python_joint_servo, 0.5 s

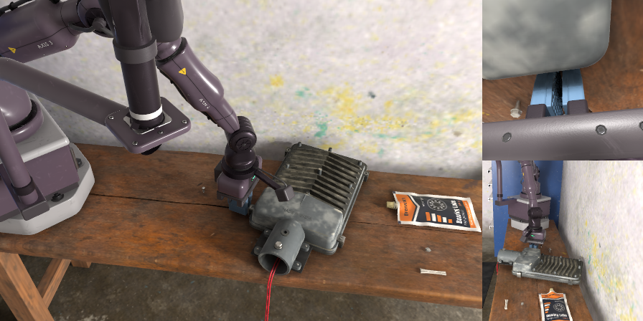R joints 57 60 16 93 -28 31 -142, 311 -307 18, 0 0 -100, -89 -46 0, 5. Camera -66 -794 695, 46 58 -67, 79 -61 0
arm.servo_j([0.991, 1.040, 0.282, 1.628, -0.481, 0.542, -2.471])
arm.gripper.move(0.005)

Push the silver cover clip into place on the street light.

arm.servo_j([0.992, 1.043, 0.284, 1.619, -0.480, 0.547, -2.474])
arm.gripper.move(0.008)
